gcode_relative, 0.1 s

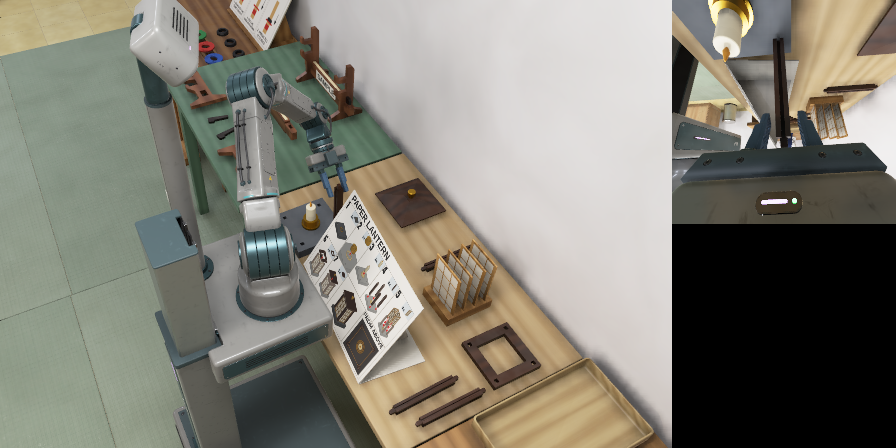R 390 277 190, 2 -71 -70, 100 3 0, 38. Base. Camera -248 -878 1498, 32 59 -74, 89 -46 2

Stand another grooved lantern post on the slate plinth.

G91 G1 X0.5 Y6.2 Z14.1 A0.4 B-0.4 C-0.3 S46.2
